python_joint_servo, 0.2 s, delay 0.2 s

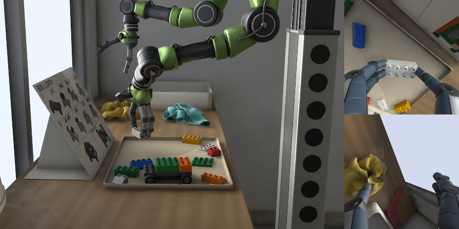R joints 18 17 83 6 -106 -4, 623 -369 253, 58 -4 -81, 78 -25 57, 126, tips 0 -75 146, 12 74 147, -12 74 147. L joints 4 -3 81 40 -62 103, 460 186 84, 1 0 -100, 53 -85 0, 57, tips 0 36 144, 12 -38 147, -12 -38 147. Torso joints 815. Base. Camera 327 1616 453, 2 -98 -22, -100 -2 1
right.servo_j([0.322, 0.302, 1.454, 0.108, -1.845, -0.068])
right.gripper.move(0.126)
right.move_thumb(0.000, -0.075, 0.146)
right.move_index(0.012, 0.074, 0.147)
right.move_middle(-0.012, 0.074, 0.147)
left.servo_j([0.073, -0.061, 1.408, 0.697, -1.087, 1.796])
left.gripper.move(0.057)
left.move_thumb(0.000, 0.036, 0.144)
left.move_index(0.012, -0.038, 0.147)
left.move_middle(-0.012, -0.038, 0.147)
torso.move(0.815)
base.move(0.000, 0.000, 0.000)

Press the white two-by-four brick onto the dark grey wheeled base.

left.servo_j([0.404, -0.016, 1.411, 0.691, -1.471, 1.408])
left.gripper.move(0.042)
left.move_thumb(0.000, 0.002, 0.133)
left.move_index(0.012, -0.008, 0.140)
left.move_middle(-0.012, -0.008, 0.140)
